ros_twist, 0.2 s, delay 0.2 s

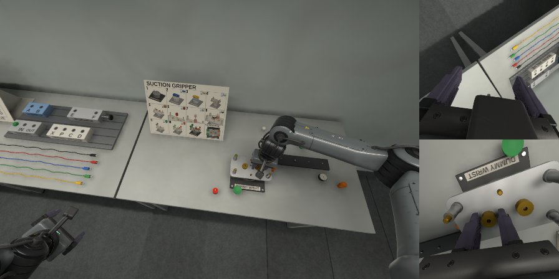R 436 -291 110, 0 0 -100, 48 88 0, 33. L 348 423 243, 41 24 -88, 73 49 47, 94. Base. Camera 224 -15 850, 47 -11 -87, -22 -98 0

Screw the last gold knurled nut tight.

right_twist: {linear: {x: 0.001, y: 0.004, z: 0.000}, angular: {x: 0.00, y: 0.00, z: 2.07}}
right_gripper: {position: 0.033}
left_twist: {linear: {x: 0.000, y: 0.000, z: 0.000}, angular: {x: 0.00, y: 0.00, z: 0.00}}
left_gripper: {position: 0.094}
cmd_vel: {linear: {x: 0.000, y: 0.000}, angular: {z: 0.00}}
